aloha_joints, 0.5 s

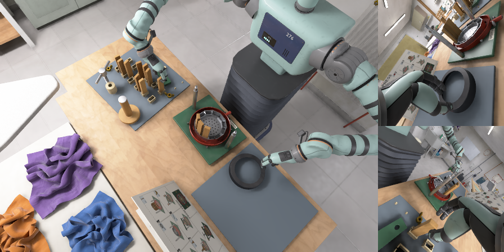R joints 68 67 -58 84 146 -88 -43, 503 -245 141, 0 0 -100, -7 100 0, 33, tips 13 17 105, 20 62 105, 5 62 105. L joints -2 82 -5 130 72 -51 27, 401 324 92, 18 6 -98, -84 53 -12, 26, tips 12 -20 105, 20 -59 105, 5 -58 105. Torso joints 276. Base. Camera 800 266 952, -28 -28 -92, -77 64 4
[-0.032, 1.426, -0.093, 2.273, 1.256, -0.893, 0.469, 0.33, 0.012, -0.020, 0.105, 0.020, -0.059, 0.105, 0.005, -0.058, 0.105, 1.185, 1.171, -1.020, 1.465, 2.554, -1.532, -0.748, 0.40, 0.013, 0.017, 0.105, 0.020, 0.062, 0.105, 0.005, 0.062, 0.105, 0.276, 0.000, 0.000, 0.000]

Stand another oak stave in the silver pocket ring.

[-0.034, 1.429, -0.090, 2.274, 1.257, -0.893, 0.470, 0.33, 0.013, -0.020, 0.105, 0.020, -0.059, 0.105, 0.005, -0.058, 0.105, 1.160, 1.142, -1.059, 1.440, 2.530, -1.487, -0.819, 0.19, 0.013, 0.027, 0.105, 0.020, 0.052, 0.106, 0.005, 0.054, 0.105, 0.275, 0.000, 0.000, 0.000]
